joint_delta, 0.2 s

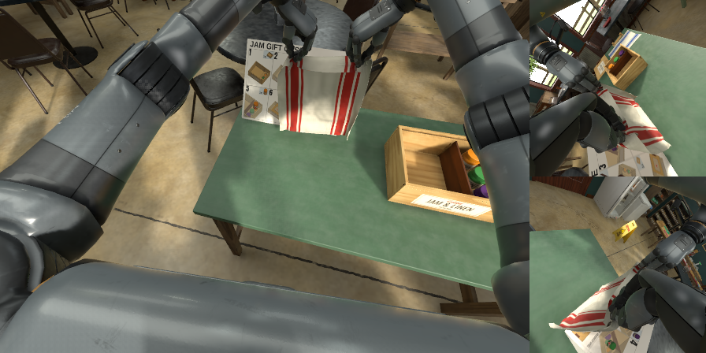R joints 77 34 -34 51 85 -93 -75, 722 -167 346, 23 -11 -97, -14 98 -14, 0, tips 16 40 123, 24 48 124, 6 49 125, -14 42 56. L joints 82 21 -39 49 80 -83 -60, 724 12 348, 24 12 -96, 5 99 13, 0, tips 16 -42 123, 24 -55 124, 6 -52 125, -14 -42 56. Torso joints 746. Base. Head 8 58. Camera 119 9 666, 52 7 -85, 14 -99 0

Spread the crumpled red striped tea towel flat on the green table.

Rt505531485i499485493m500483490r500499501 L500500500500500500500501t505469483i499515493m500519488r500500500 E500500
